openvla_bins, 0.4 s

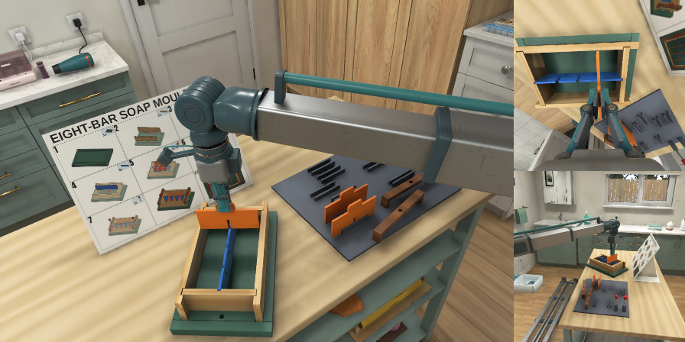R -66 65 736, 10 77 64, 7 -64 76, 3. Base. Camera 657, -10 -77 -63

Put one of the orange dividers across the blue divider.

130 144 141 128 128 128 0 128 128 128
